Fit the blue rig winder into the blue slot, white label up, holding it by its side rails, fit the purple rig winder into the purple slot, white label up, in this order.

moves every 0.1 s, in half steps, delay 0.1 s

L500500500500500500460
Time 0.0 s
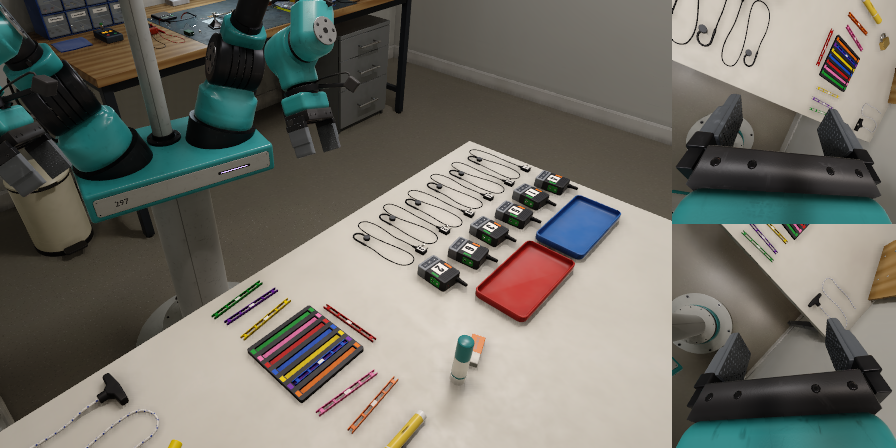C538 R391605411552583480512470405094 L494625465527583450454466418094

L500500494500502500460
L501502486498508500460
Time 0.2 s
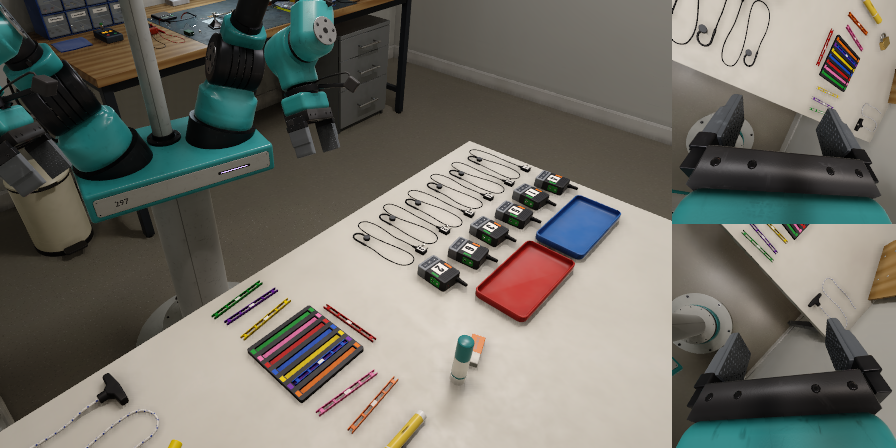C538 R391605411552583480512470405094 L494625464527583450454466418086

L502504470494516498460
L500506454492524496460
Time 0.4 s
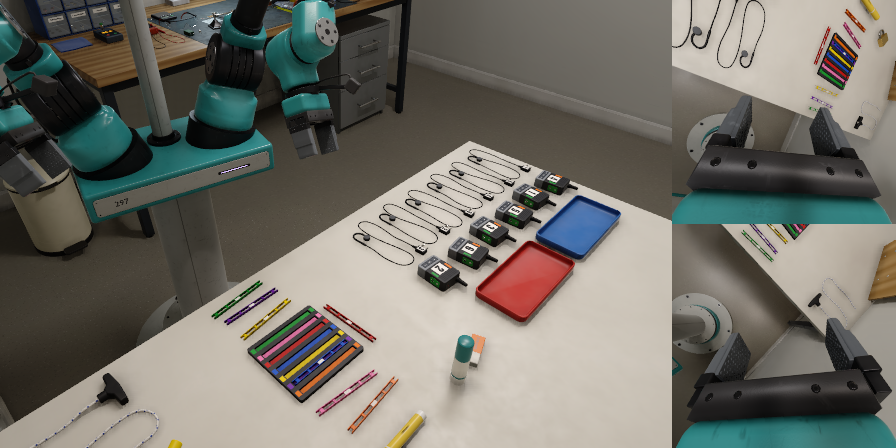C538 R391605411552583480512470405094 L494625462525582448450465421068

L499510440490530495466
L501510436490532493500
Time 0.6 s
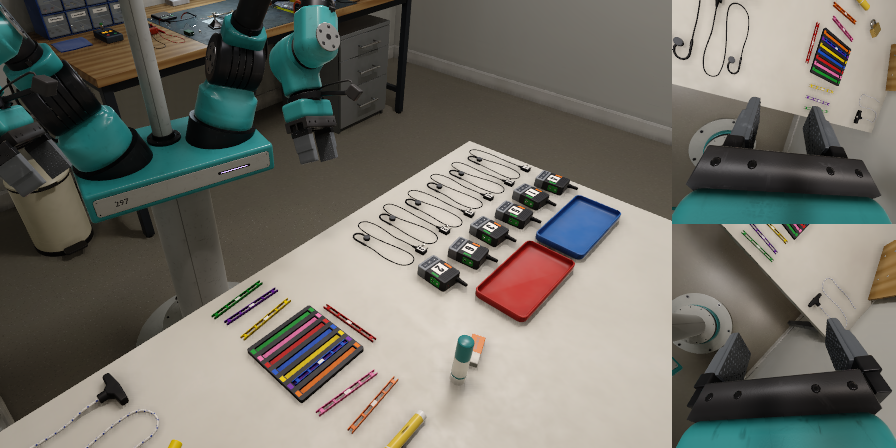C538 R391605411552583480512470405094 L494626456521580443442464427050

L502512432488534493500
L500512430488536493500
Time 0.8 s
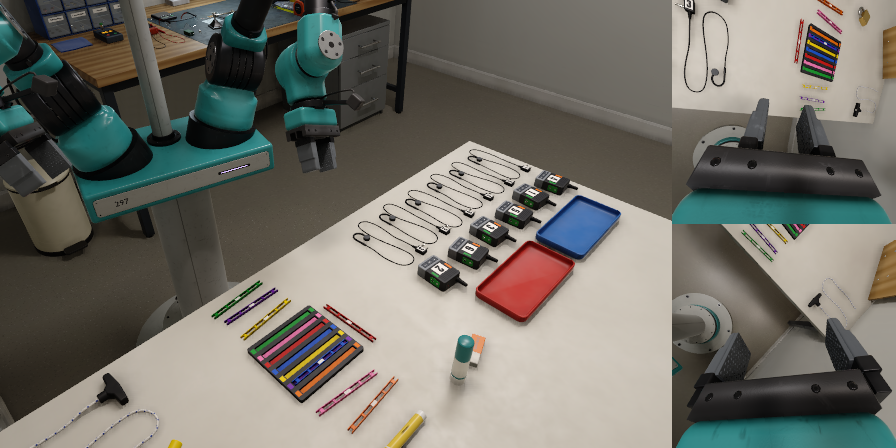C538 R391605411552583480512470405094 L494627449515577438432463436032

L500512430488536493500
L502510432488536493500
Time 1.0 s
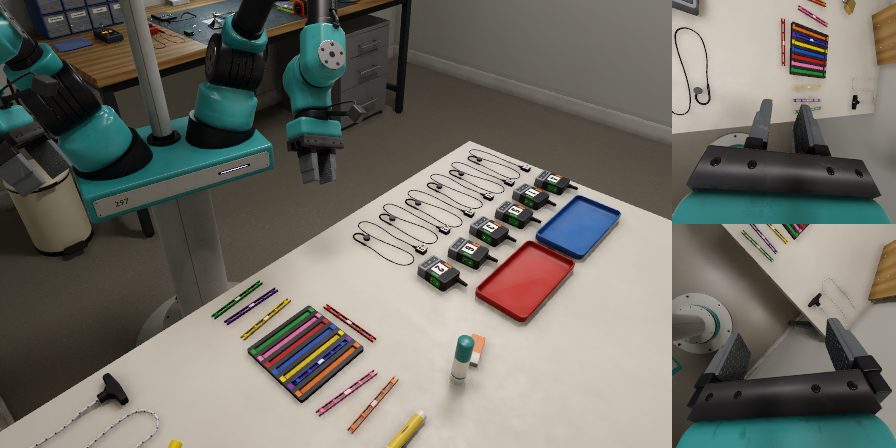C538 R391605411552583480512470405094 L494629440507574433422462451030

L500512430488536493500
L499512434488534493500
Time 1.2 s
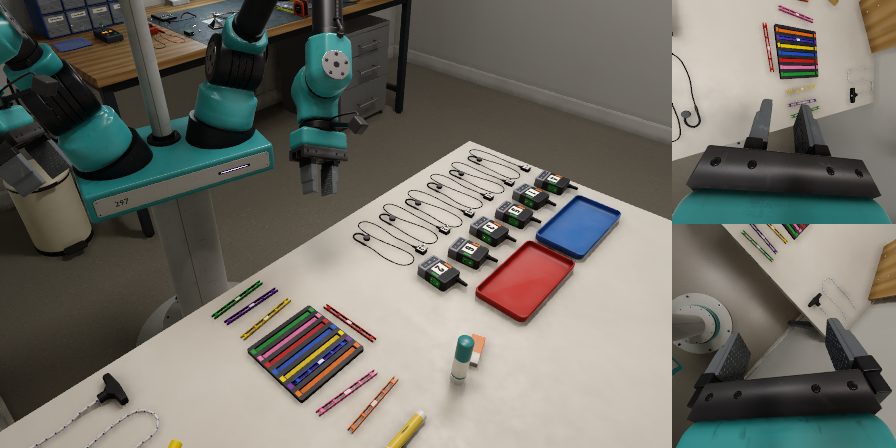C538 R391605411552583480512470405094 L494630434501571430416462461030

L502512432488536491500
L501514434488534491500
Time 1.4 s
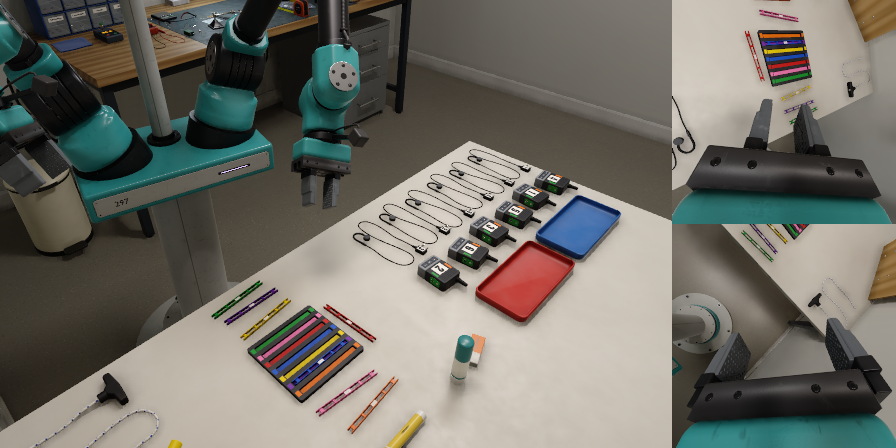C538 R391605411552583480512470405094 L494632427493568427411463474030

L499516434488534491500
L499516436488534491500
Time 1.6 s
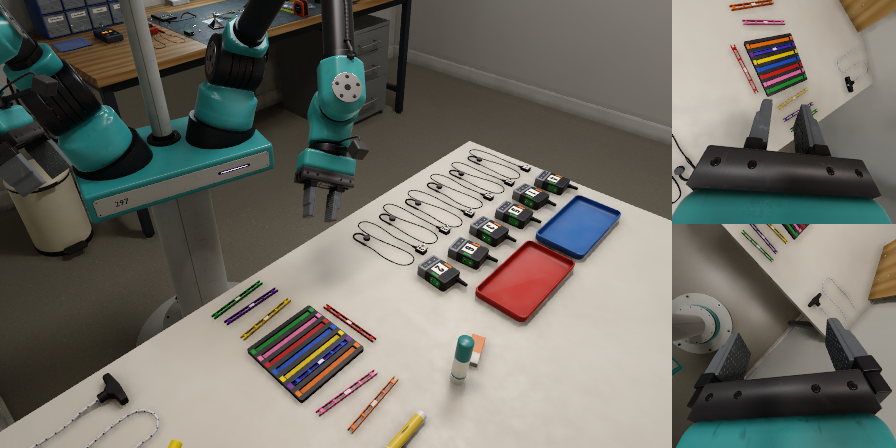C538 R391605411552583480512470405094 L494633420486566426407465487030

L499518436488534491500
L499520436489534489500
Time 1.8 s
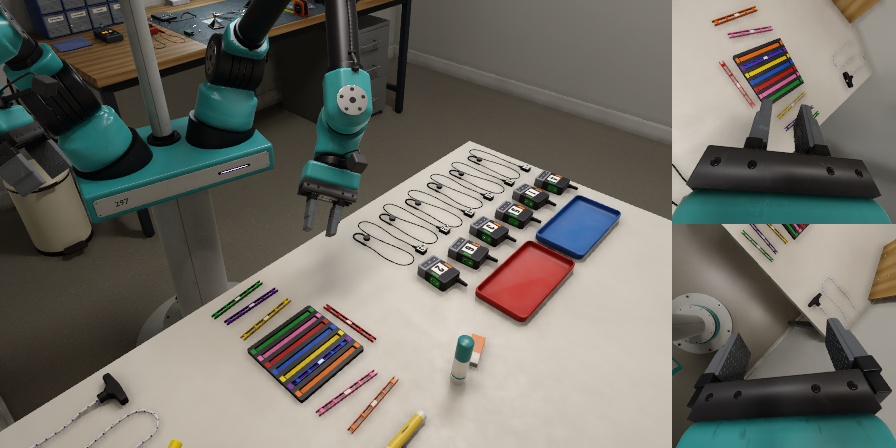C538 R391605411552583480512470405094 L494635412478563426405468501030

L499522438489534489500
L499524438489534489500
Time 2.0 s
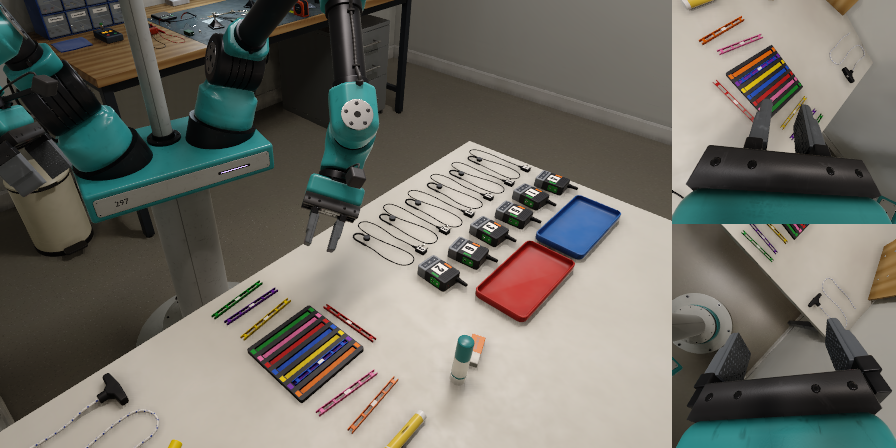C538 R391605411552583480512470405094 L493638404469561427405474518030

L499526440489534489500
L499528440489532487500
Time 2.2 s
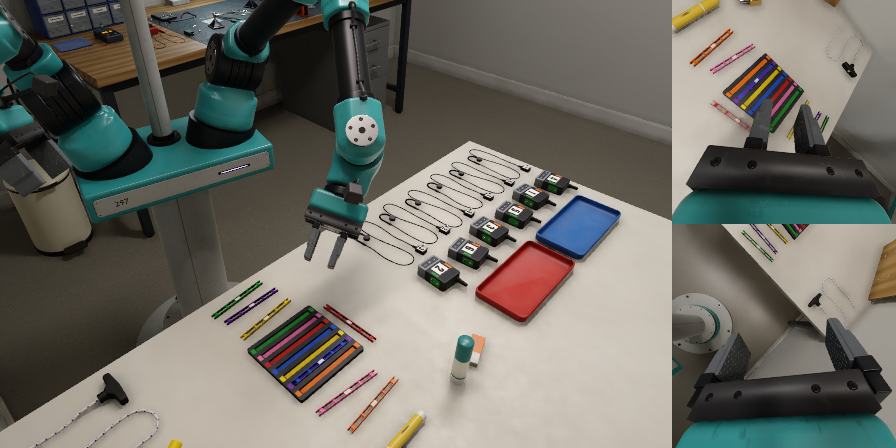C538 R391605411552583480512470405094 L493641397462560429408479532030

L499532440489532487500
L499534442489534487500
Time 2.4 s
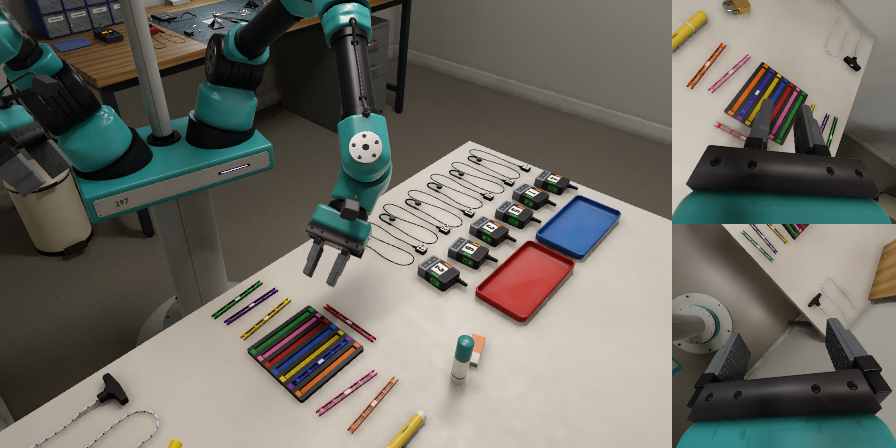C538 R391605411552583480512470405094 L493644392458559431410483541030

L499540444491532485500
L499546448491530485500
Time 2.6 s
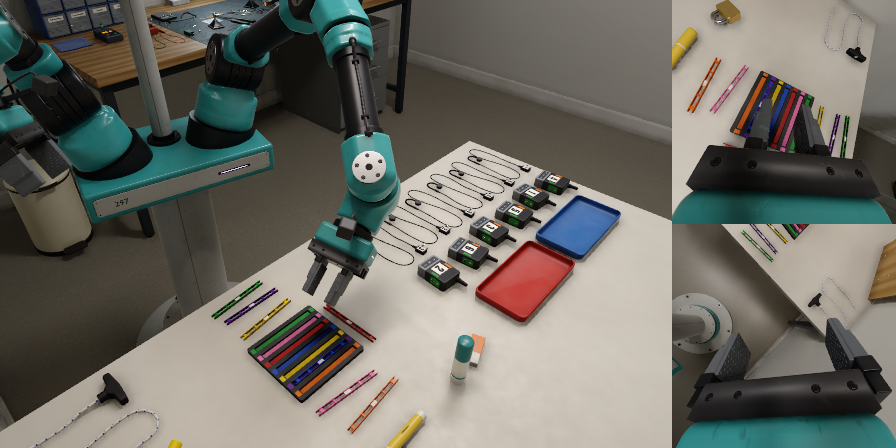C538 R391605411552583480512470405094 L493649384451559436417491555030

L498550456493528488500
L500550466495522490500
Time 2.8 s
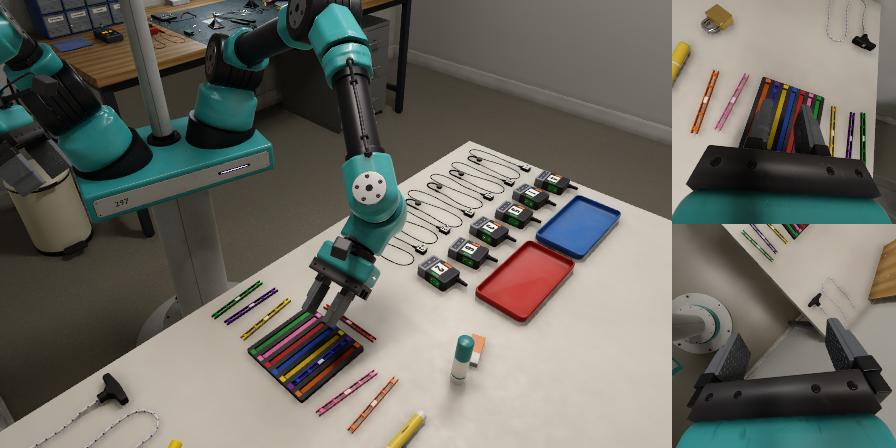C538 R391605411552583480512470405094 L493653380448559439422496562030

L499542478498516494500
L501534488500510496500
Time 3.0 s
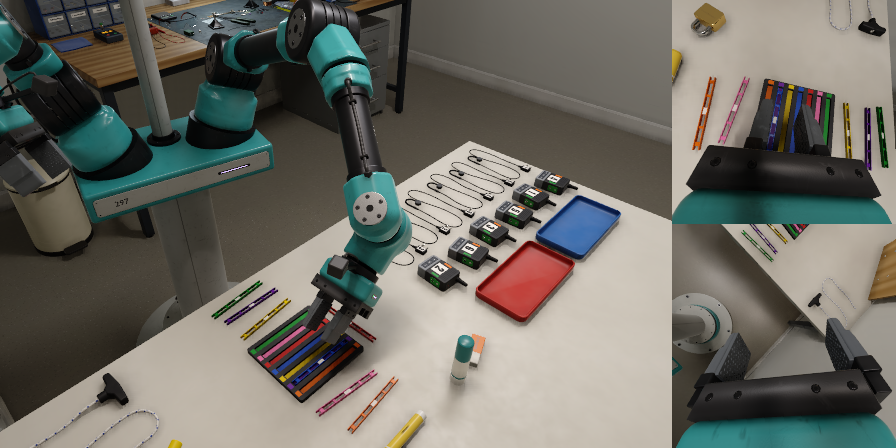C538 R391605411552583480512470405094 L493659377444561443428499569030

L500522494500506498500
L500514498
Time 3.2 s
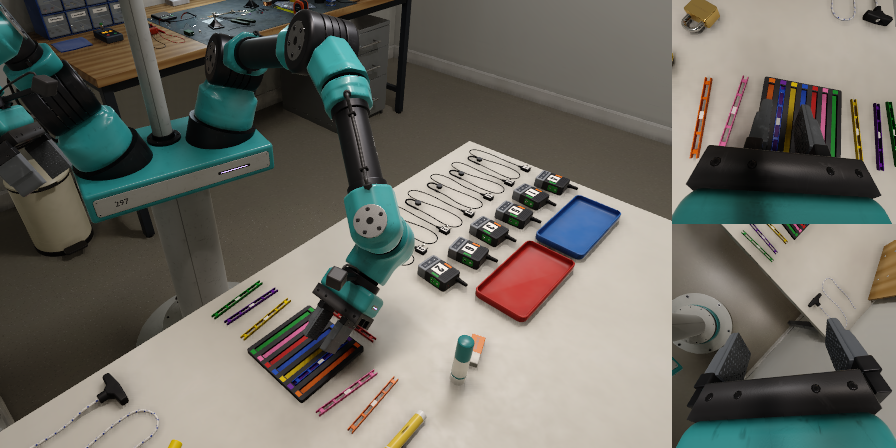C538 R391605411552583480512470405094 L493662376444561445430500571030

hold
hold
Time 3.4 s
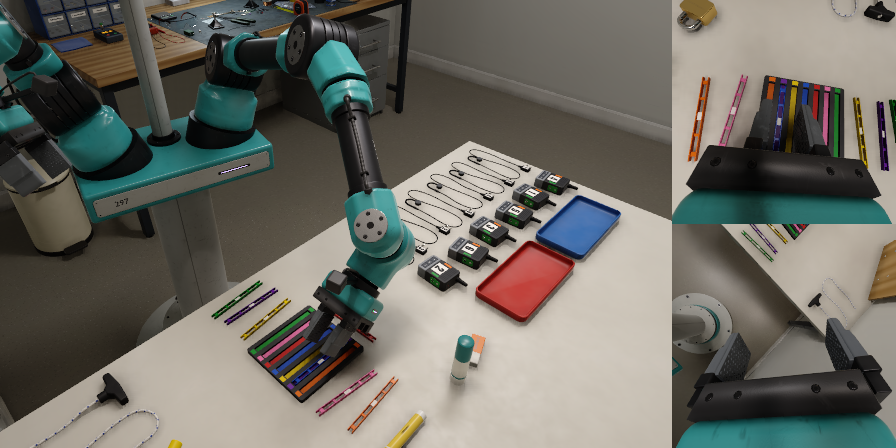C538 R391605411552583480512470405094 L493663376443561445430500572030

L500500500
hold
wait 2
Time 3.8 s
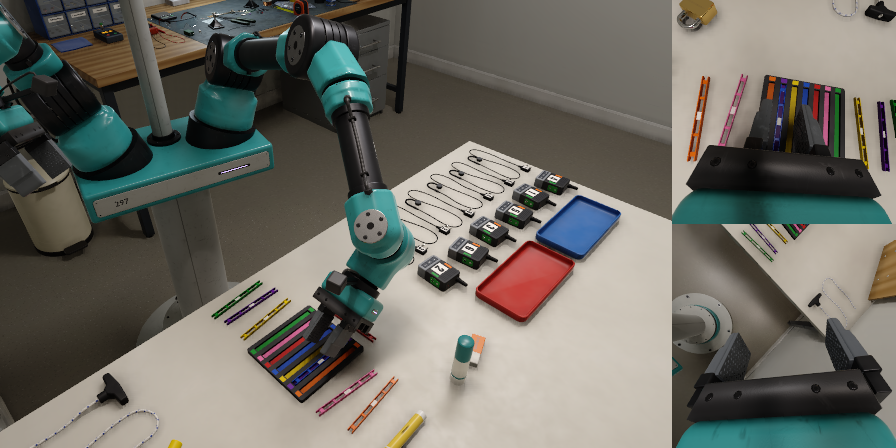C538 R391605411552583480512470405094 L493663376444561445430500571030

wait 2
L498506498500500500487
L496512494
L494518492
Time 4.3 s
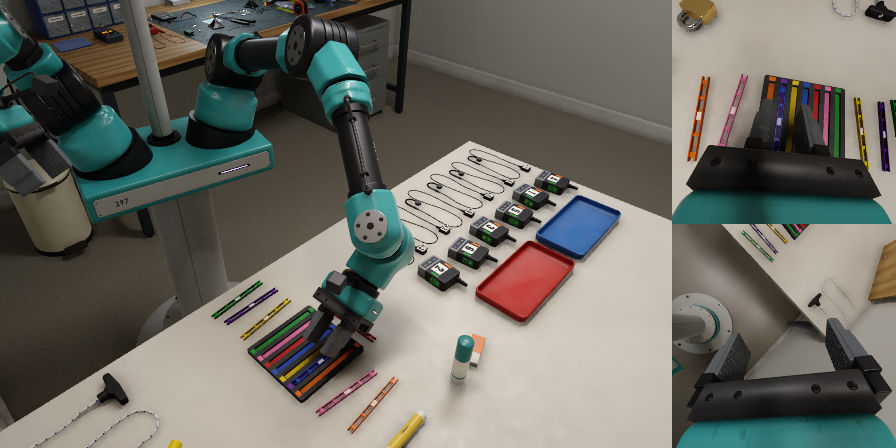C538 R391605411552583480512470405094 L493664376443561445430500571021

L494520494500500498500
L496520496
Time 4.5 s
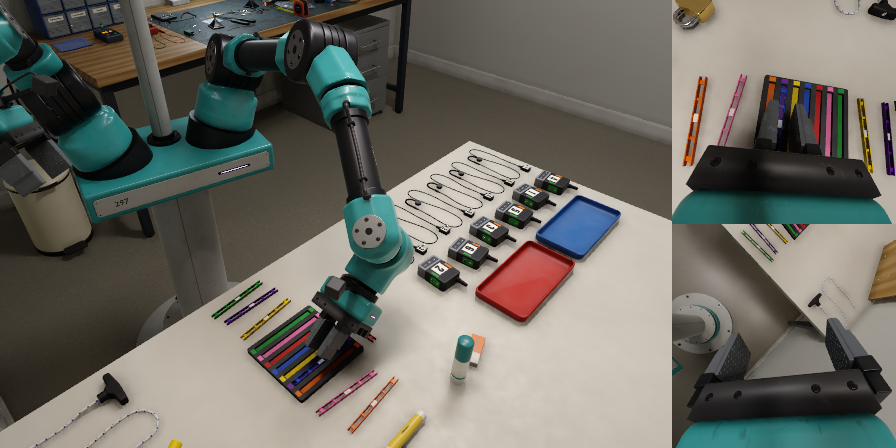C538 R391605411552583480512470405094 L492665375444561445430500571017

L500516498
L502510500
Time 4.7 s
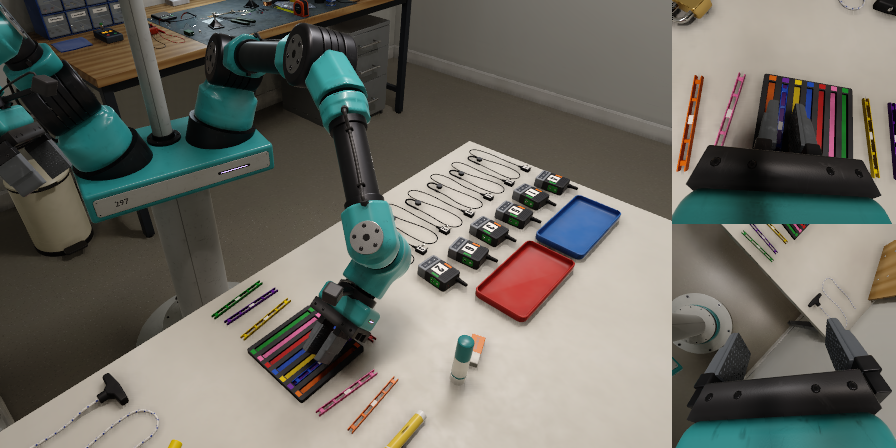C538 R391605411552583480512470405094 L492667374444562445430500571017

L500506500
hold
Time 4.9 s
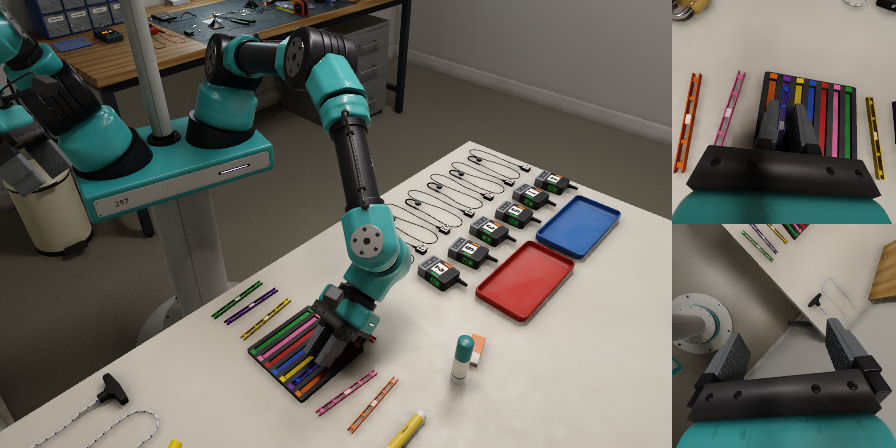C538 R391605411552583480512470405094 L492668374444562445430500571017

hold
L500500500500500500483
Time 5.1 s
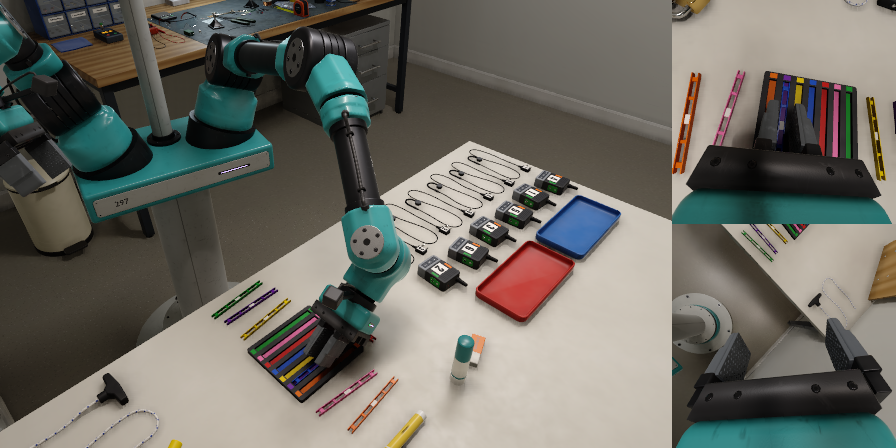C538 R391605411552583480512470405094 L492669374444562445430500571017

hold
hold
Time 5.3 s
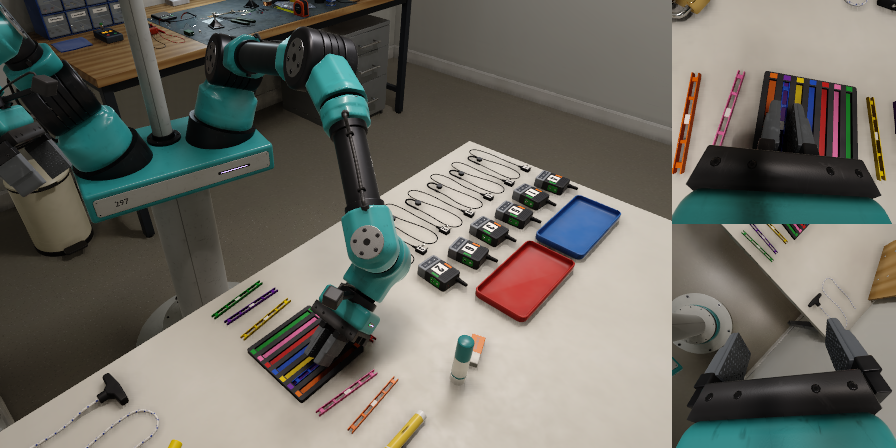C538 R391605411552583480512470405094 L492669374444562445430500571009

hold
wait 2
L500494500
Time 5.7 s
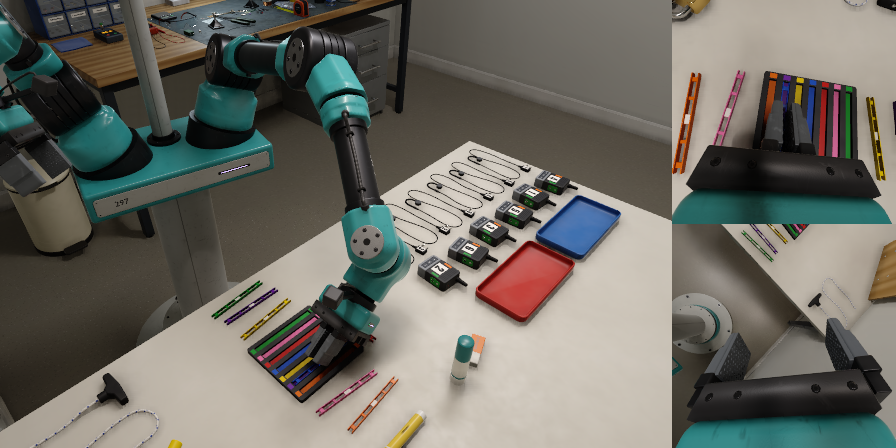C538 R391605411552583480512470405094 L492669374444562445430500571008

L498488502
L491482510
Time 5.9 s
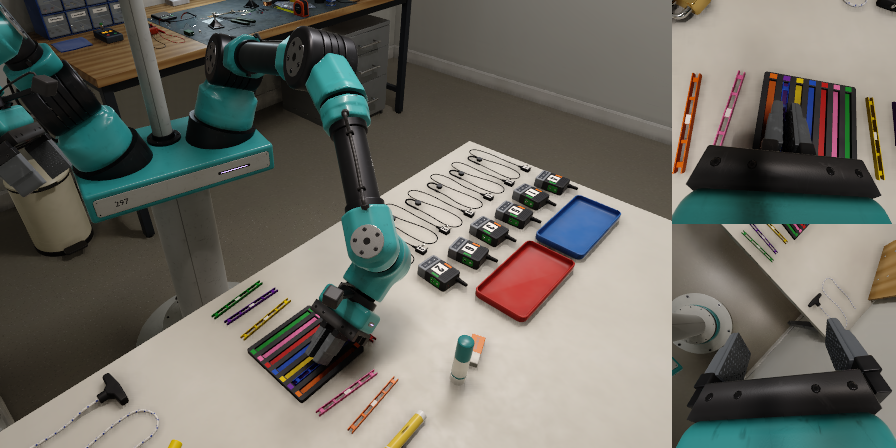C538 R391605411552583480512470405094 L492667374444562445430500571008

L483480519
L477486525
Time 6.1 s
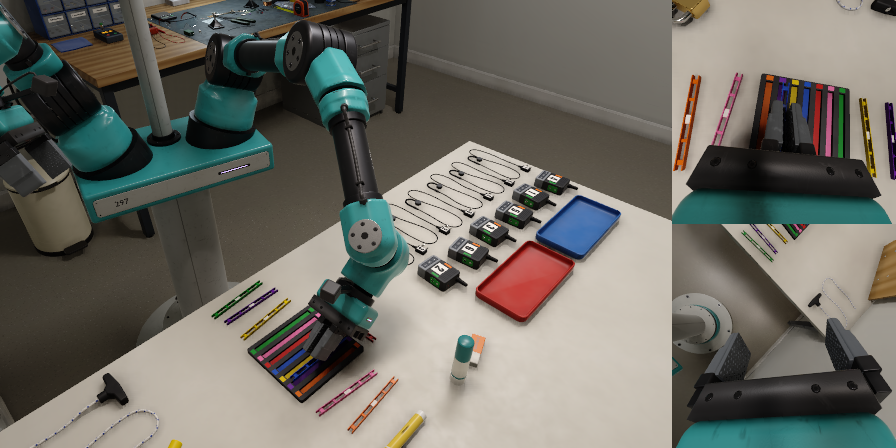C538 R391605411552583480512470405094 L491666376444562445430500571008

L473496525
L477506519
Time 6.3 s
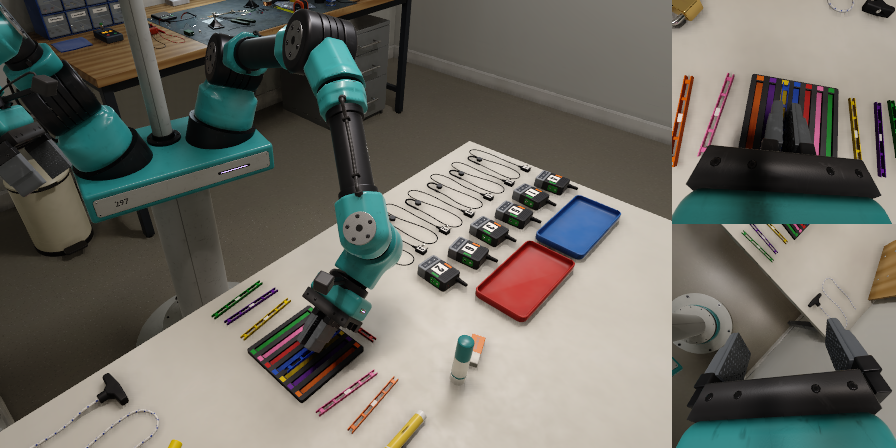C538 R391605411552583480512470405094 L487665379444562445430500571008

L485506515
L494508508
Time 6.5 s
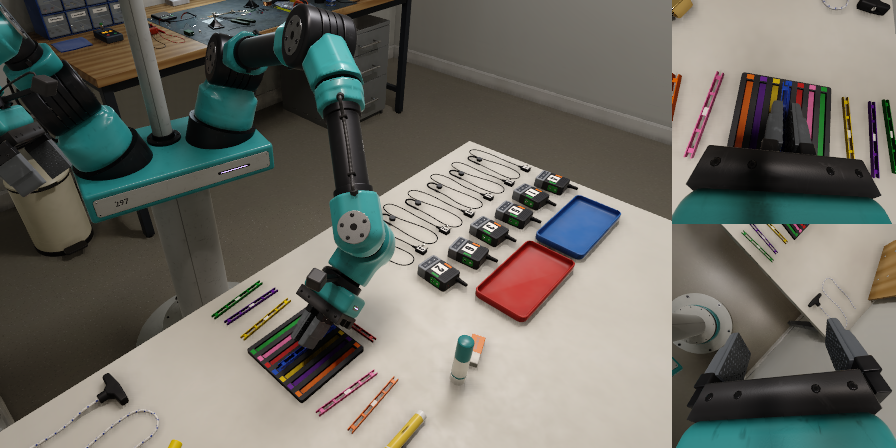C538 R391605411552583480512470405094 L486665380444562445430500571008

L498508502
hold
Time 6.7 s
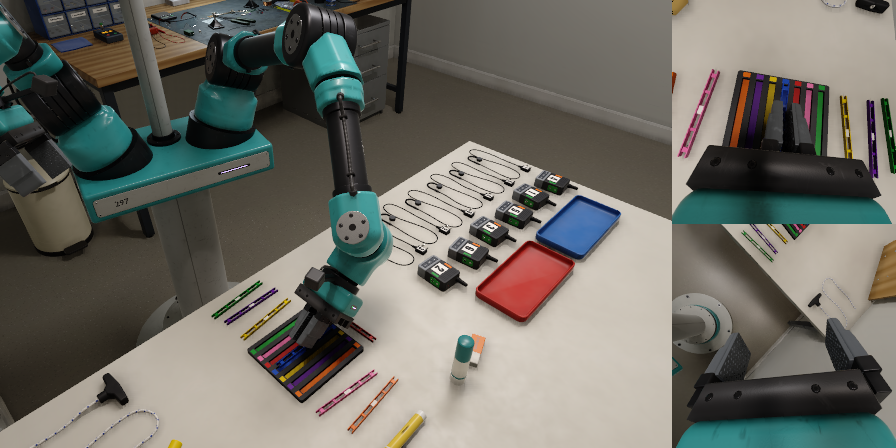C538 R391605411552583480512470405094 L485666381444562445430500571008

L500500500
hold
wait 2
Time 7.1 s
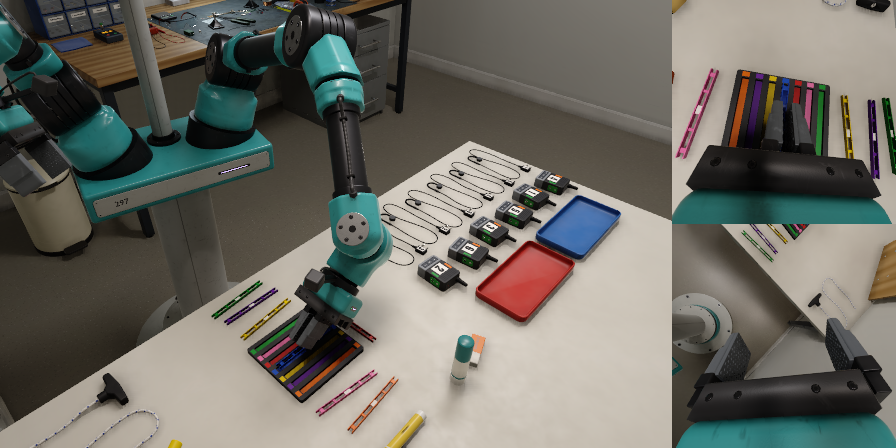C538 R391605411552583480512470405094 L485667381444562445430500571008

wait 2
L500502500
L500504500
L500506500
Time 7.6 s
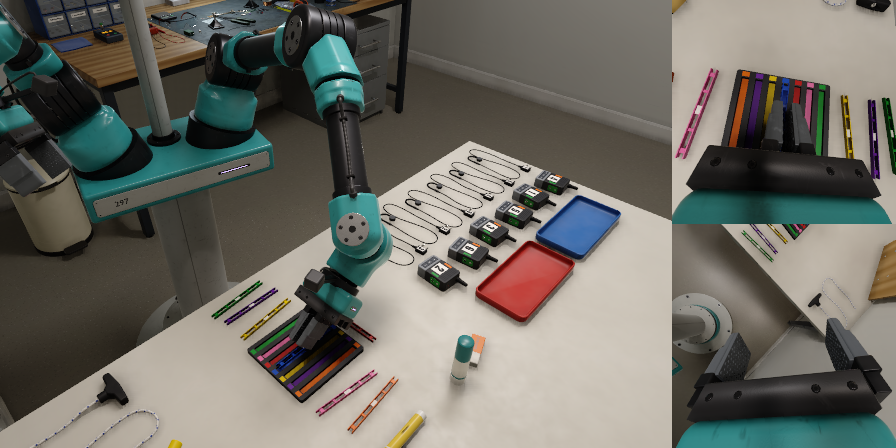C538 R391605411552583480512470405094 L485667381444562445430500571008

L500508500
L500508500
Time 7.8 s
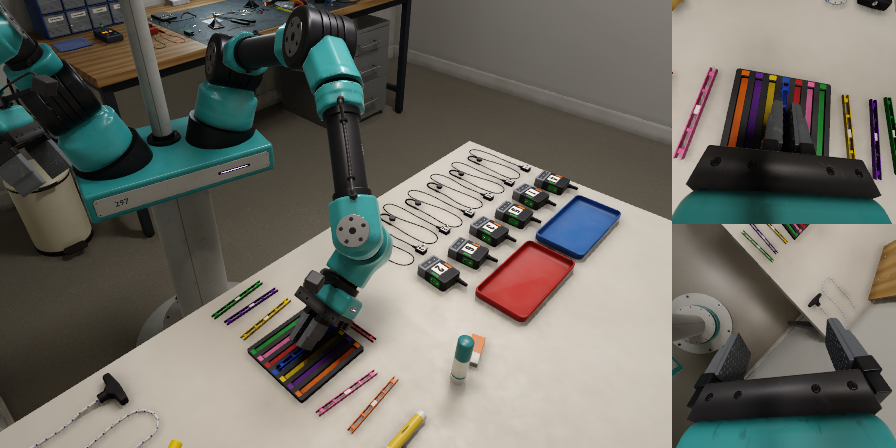C538 R391605411552583480512470405094 L485668381444562445430500571008

L500506500
hold
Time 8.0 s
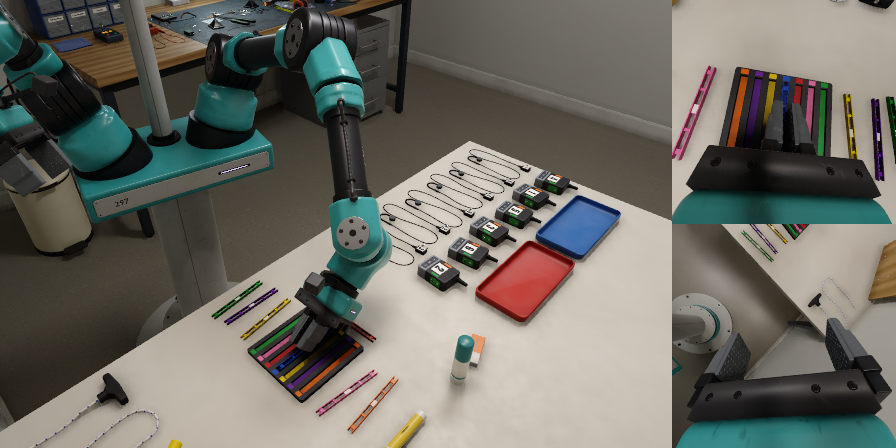C538 R391605411552583480512470405094 L485668381444562445430500571008

L500502500
hold
hold
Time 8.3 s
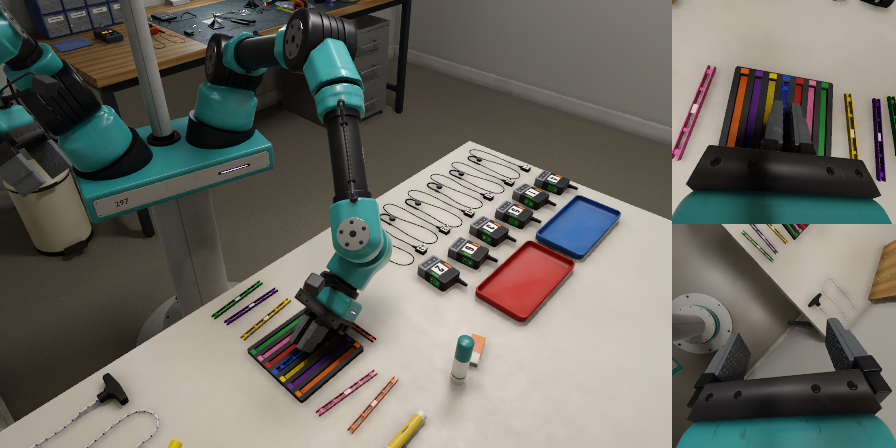C538 R391605411552583480512470405094 L485669381444562445430500571008

L500500502500500500510
L500500502500500500507
L500500500
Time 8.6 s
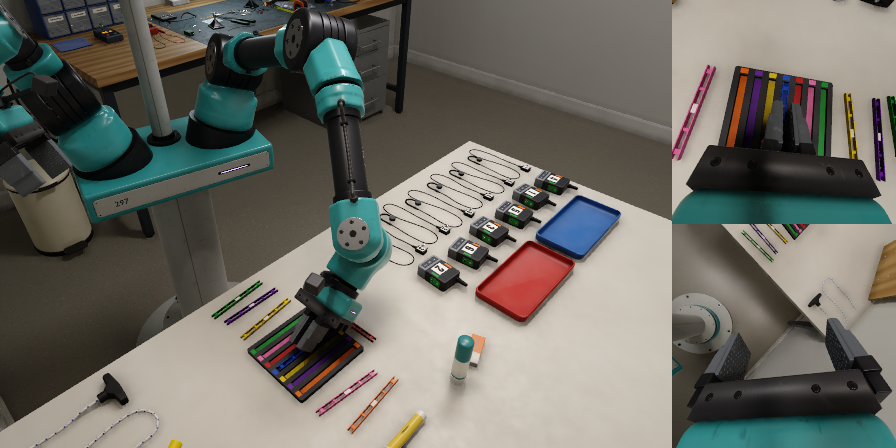C538 R391605411552583480512470405094 L485669381444562445430500571008

hold
hold
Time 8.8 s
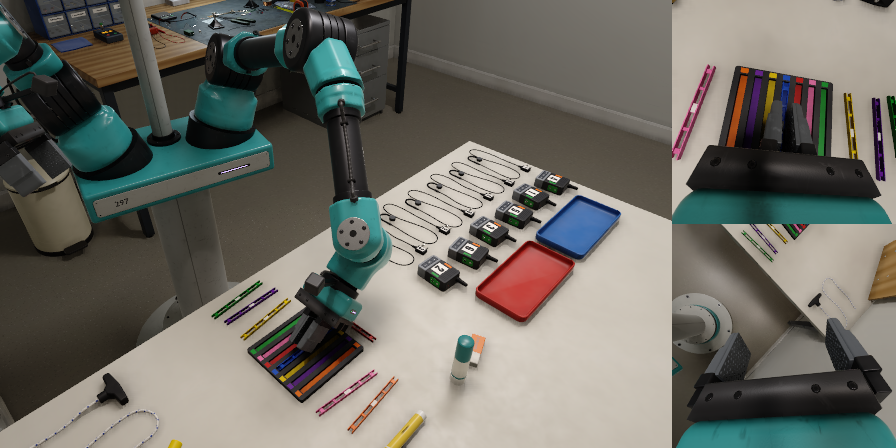C538 R391605411552583480512470405094 L485669381444562445430500571014

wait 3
L500488500
L496474504500500500515
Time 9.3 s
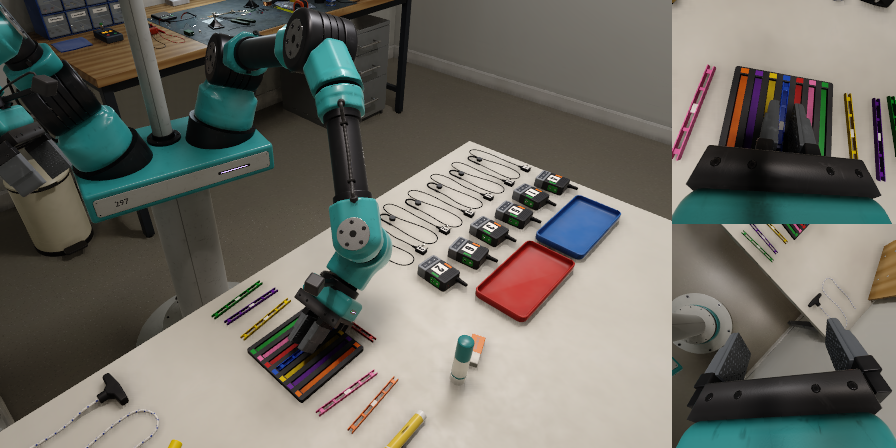C538 R391605411552583480512470405094 L485669381444562445430500571015

L481460521
L462456542
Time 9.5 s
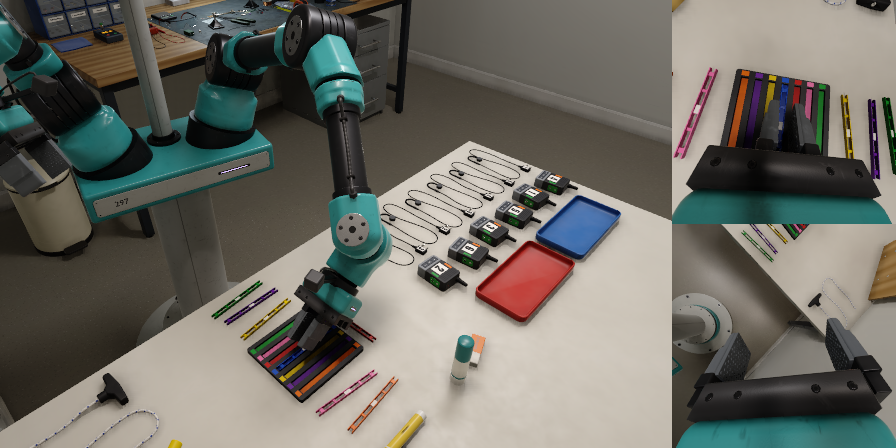C538 R391605411552583480512470405094 L485666382444562445430500571016

L445464561
L434482571
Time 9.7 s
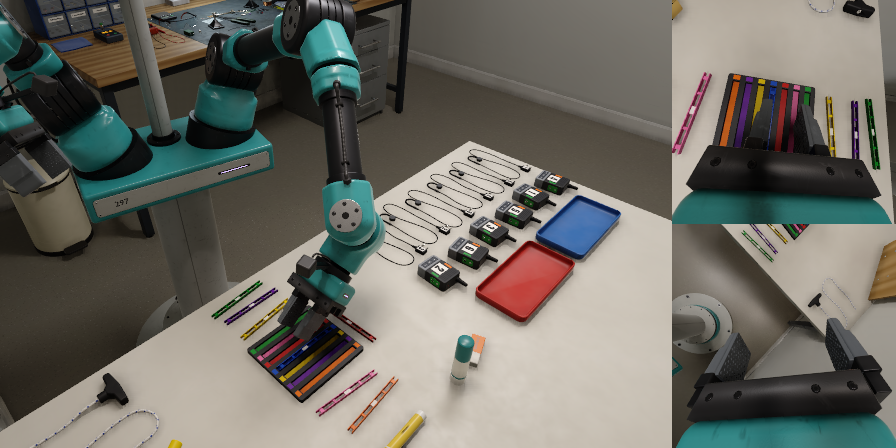C538 R391605411552583480512470405094 L481661386444562445430500571030

L432496573502500498500
L436506569
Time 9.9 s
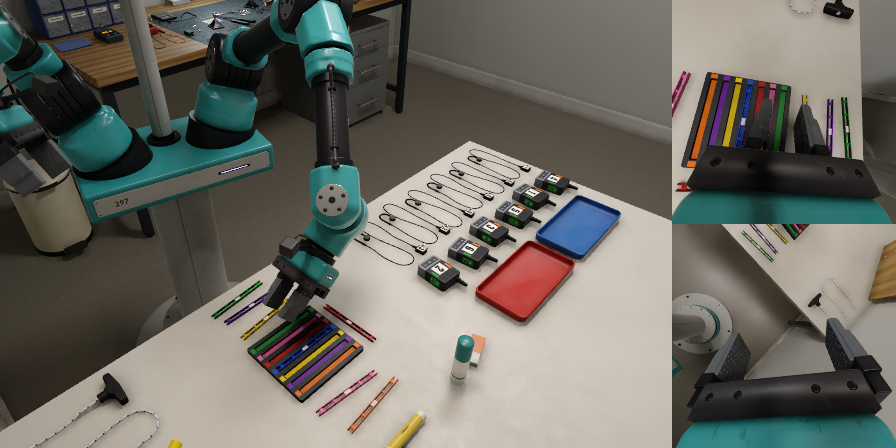C538 R391605411552583480512470405094 L472659395444562445430501571030

L447514557
L462520542
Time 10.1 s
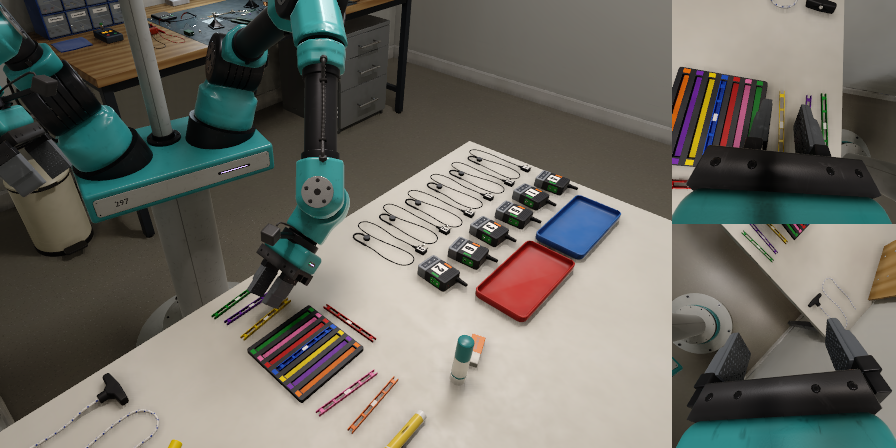C538 R391605411552583480512470405094 L465660403445563445430501571030

L475520527
L485518517
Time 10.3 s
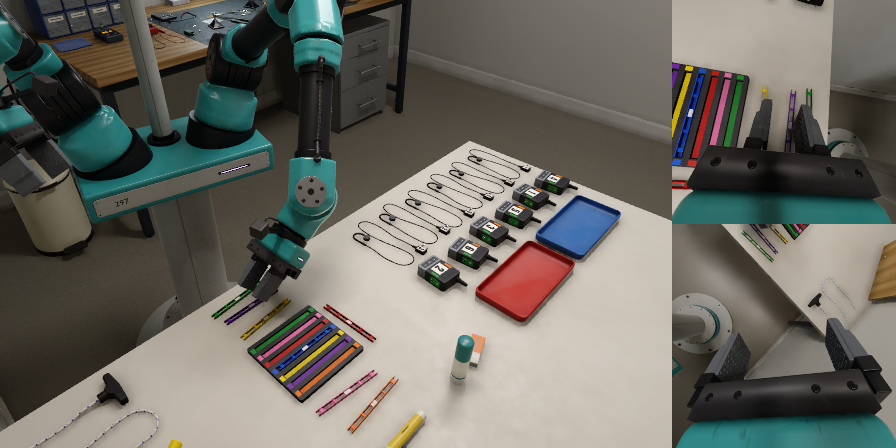C538 R391605411552583480512470405094 L462661406445563445430501571030

L494514508
L498510502
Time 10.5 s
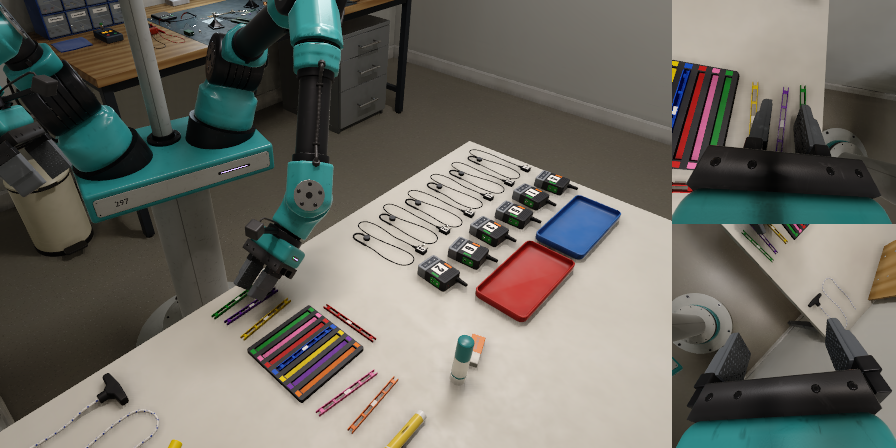C538 R391605411552583480512470405094 L460663408445563445430501571030

L500504500502500500500
L500502500
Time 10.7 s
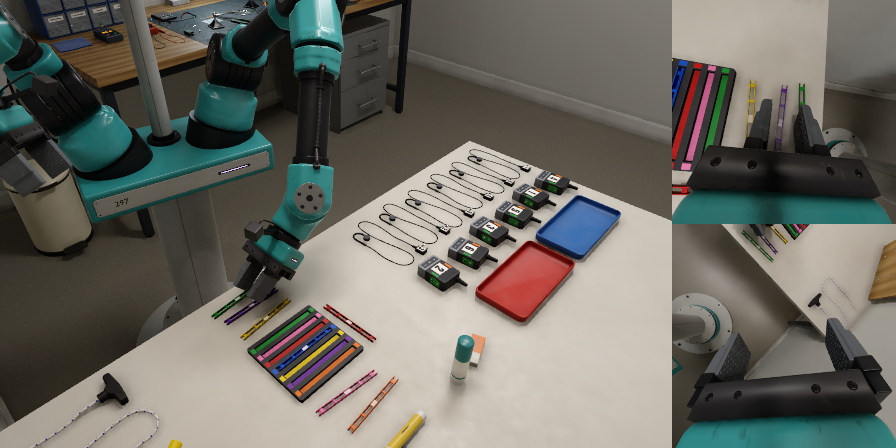C538 R391605411552583480512470405094 L460665408445563445430500571030

L500500500
hold
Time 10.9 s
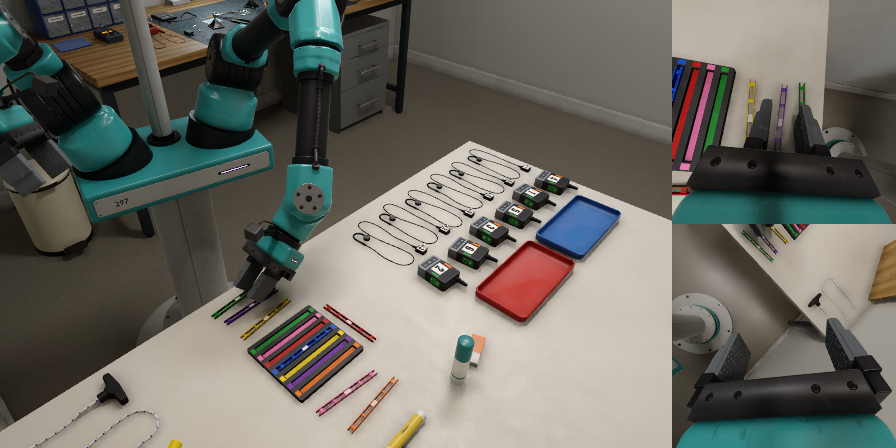C538 R391605411552583480512470405094 L460665408445563446430500571030

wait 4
L498506498500500500487
L496512498
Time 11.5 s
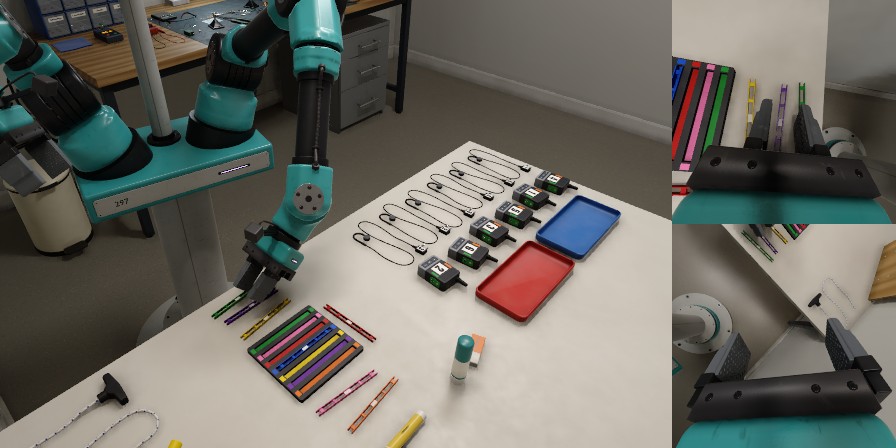C538 R391605411552583480512470405094 L460665408445563446430500571030

L494516496
L496518496500498498500
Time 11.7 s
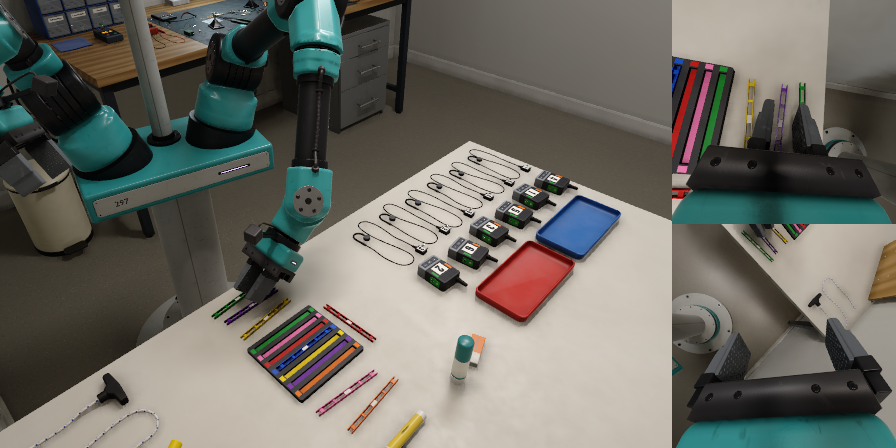C538 R391605411552583480512470405094 L460666408445563446430500571021

L498516498
L500512500
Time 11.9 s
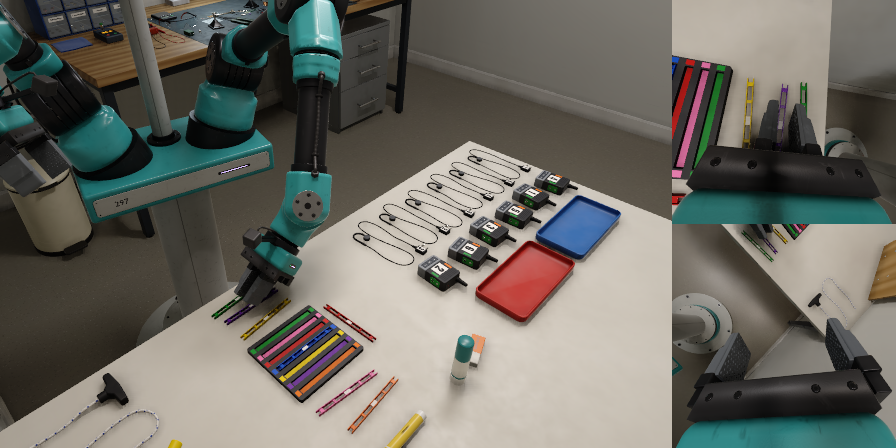C538 R391605411552583480512470405094 L459668407445564445429500571017

L500508500
L500506500
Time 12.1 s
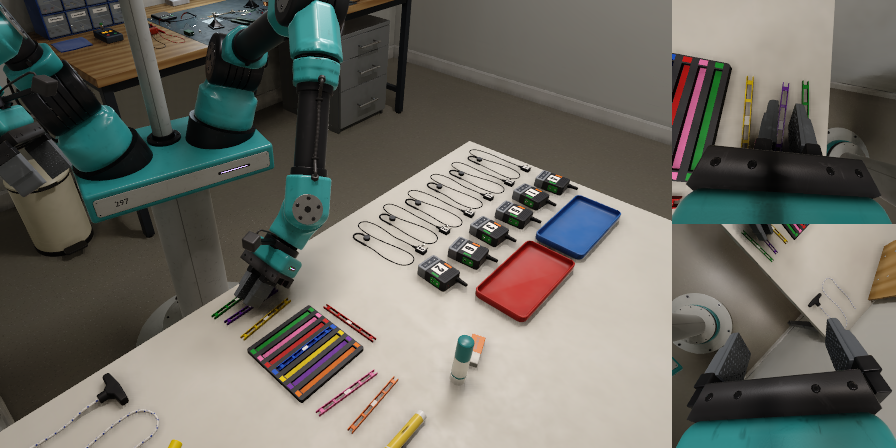C538 R391605411552583480512470405094 L459669407446564445429501571017

hold
hold
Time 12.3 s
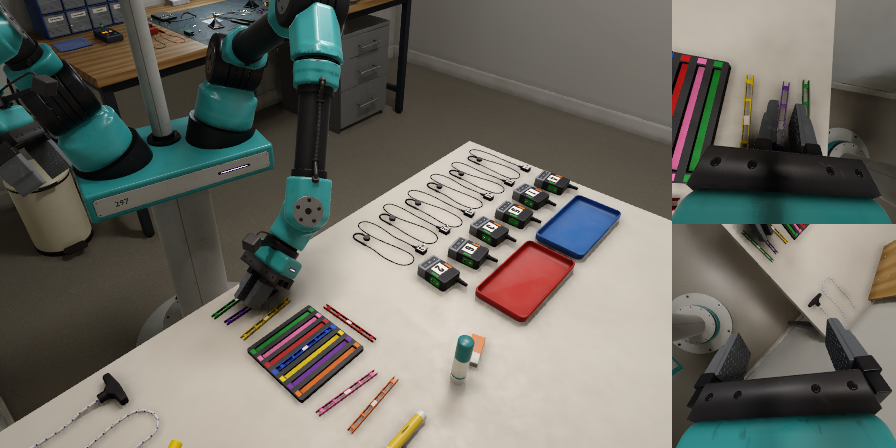C538 R391605411552583480512470405094 L459670407446564445429500571017

L500500500500500500483
hold
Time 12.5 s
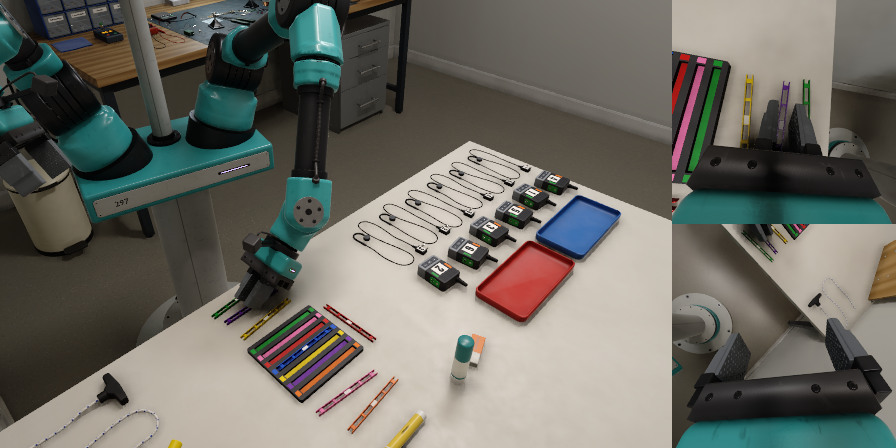C538 R391605411552583480512470405094 L459670407446564445429500571016

hold
hold
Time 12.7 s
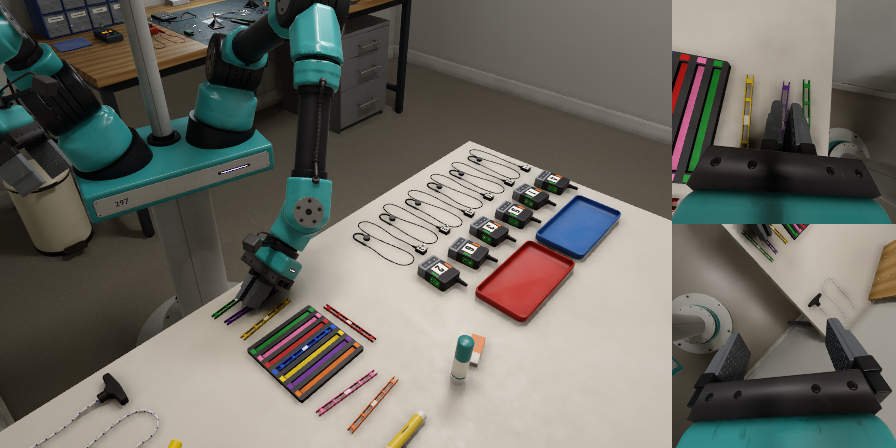C538 R391605411552583480512470405094 L459670407446564445429500571008

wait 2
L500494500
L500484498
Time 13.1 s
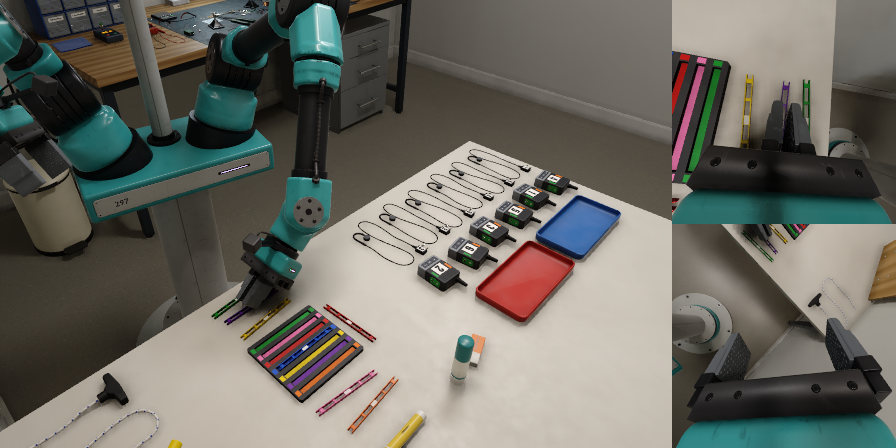C538 R391605411552583480512470405094 L459670407446564445429500571008

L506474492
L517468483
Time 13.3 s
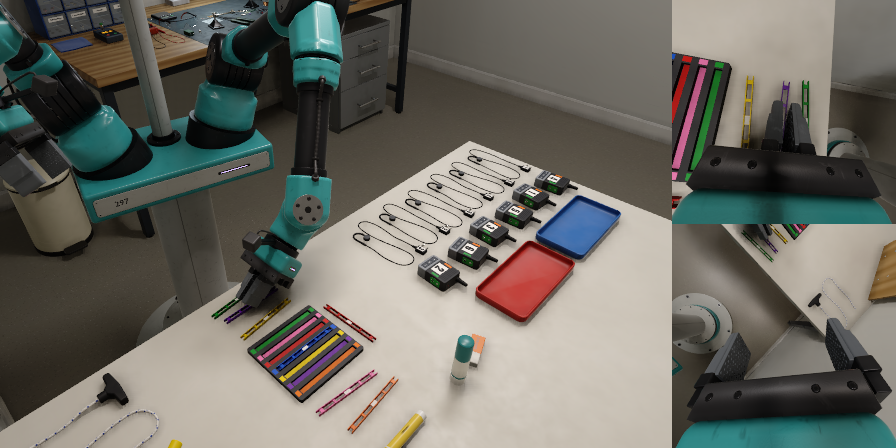C538 R391605411552583480512470405094 L459669407446564445429500571008

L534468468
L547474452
